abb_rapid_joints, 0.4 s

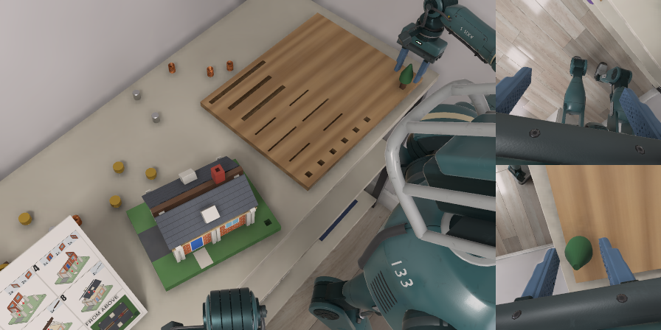R joints 103 139 -100 89 -88 92 -105, 45 -650 78, 11 18 -98, 83 -55 0, 50. L joints 102 52 -78 123 -71 104 -106, 349 187 261, 0 0 -100, 0 -100 0, 110. Torso joints 369. Base. Camera 295 368 1114, 10 -53 -84, -98 -18 0
T_ROB_R: MoveAbsJ [103.2,138.6,-99.7,89.1,-88.2,92.2,-104.8], vmax, fine, tool0;
T_ROB_R: g_MoveTo 50.3;
T_ROB_L: MoveAbsJ [102.1,51.8,-77.8,122.8,-71.5,103.8,-106.0], vmax, fine, tool0;
T_ROB_L: g_MoveTo 110.0;
Set_torso [368.9];
Set_base [0.0,0.0,0.0];

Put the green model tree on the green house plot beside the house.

T_ROB_R: MoveAbsJ [105.2,138.7,-102.7,88.3,-89.7,90.5,-105.5], vmax, fine, tool0;
T_ROB_L: MoveAbsJ [101.9,51.9,-77.9,122.9,-71.7,103.7,-106.0], vmax, fine, tool0;
Set_torso [370.4];
Set_base [-0.1,0.1,0.0];
